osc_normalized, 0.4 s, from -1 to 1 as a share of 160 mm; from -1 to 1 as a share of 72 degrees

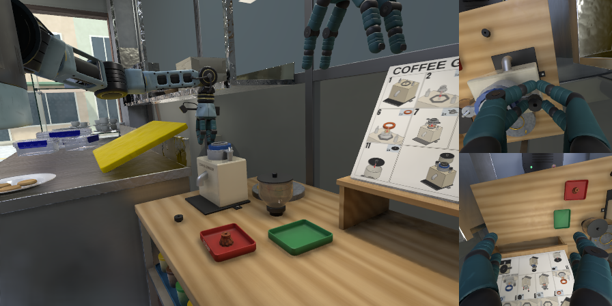R 565 -78 389, 0 0 -100, 0 100 0, 112, tips 19 -66 131, 19 66 131, -19 66 131, -19 -66 131. L 501 499 204, -8 0 -100, 5 100 0, 0, tips 19 8 128, 19 -6 127, -19 -18 130, -19 17 130. Base. Camera 256 -387 324, 35 92 -18, 93 -36 -6

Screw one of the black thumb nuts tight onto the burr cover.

[0.000, 0.000, 0.000, 0.000, 0.000, 0.000, -1.00, 0.000, 0.000, 0.000, 0.000, 0.000, 0.000, 0.000, 0.000, 0.000, 0.000, 0.000, 0.000, 0.042, 0.068, 0.003, 0.003, -0.004, -0.570, 1.00, 0.000, 0.013, 0.012, 0.000, -0.025, 0.017, 0.000, -0.005, 0.008, 0.000, 0.005, 0.011, 0.000, 0.000, 0.000]
